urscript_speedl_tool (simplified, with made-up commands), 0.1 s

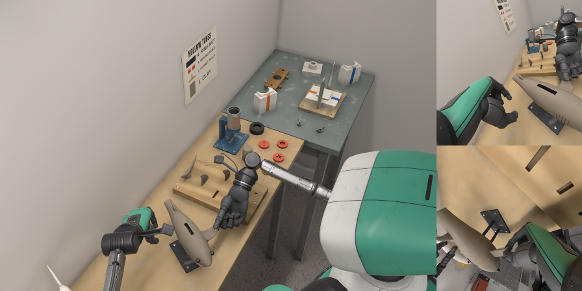R -10 966 671, -46 -7 -88, -6 100 -5, 0, tips 15 40 124, 16 55 125, 7 45 62, -10 43 56, -22 42 51. L -175 921 621, 21 96 19, 15 16 -97, 16, tips 15 -25 124, 16 -69 126, 6 -43 74, -10 -40 66, -22 -39 59. Base. Camera 1056, 0 69 72, 100 1 0

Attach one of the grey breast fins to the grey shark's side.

right: speedl(in_tool([0.012, -0.003, 0.014, 0.00, 0.00, 0.00]), a=5)
right: rq_move(255)
right: set_thumb([0.000, 0.000, 0.000])
right: set_index([0.000, 0.000, 0.000])
right: set_middle([0.000, 0.000, 0.000])
right: set_ring([0.000, 0.000, 0.000])
right: set_little([0.000, 0.000, 0.000])
left: speedl(in_tool([0.000, 0.000, 0.000, 0.00, 0.00, 0.00]), a=5)
left: rq_move(213)
left: set_thumb([0.000, 0.000, 0.000])
left: set_index([0.000, 0.000, 0.000])
left: set_middle([0.000, 0.000, 0.000])
left: set_ring([0.000, 0.000, 0.000])
left: set_little([0.000, 0.000, 0.000])
set_base([0.000, 0.000, 0.00])
